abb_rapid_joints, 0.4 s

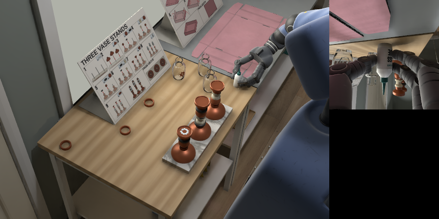R joints 84 74 -122 84 -24 59 -55, 663 -519 38, 9 87 -48, -99 11 3, 26, tips 0 -24 176, 15 24 178, -15 23 178. Torso joints 766. Base. Camera -179 660 1399, 50 -45 -74, -66 -75 1
MoveAbsJ [83.9,74.0,-121.8,83.6,-23.5,58.8,-55.0], vmax, fine, tool0;
g_MoveTo 25.6;
Set_thumb [0.0,-24.3,176.2];
Set_index [15.2,24.4,178.0];
Set_middle [-15.2,23.3,178.4];
Set_torso [766.3];
Set_base [0.0,0.0,0.0];

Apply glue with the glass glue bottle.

MoveAbsJ [83.7,73.9,-121.6,83.4,-23.4,58.7,-54.8], vmax, fine, tool0;
g_MoveTo 11.8;
Set_thumb [0.0,-23.7,175.7];
Set_index [15.2,23.9,177.4];
Set_middle [-15.2,22.3,177.9];
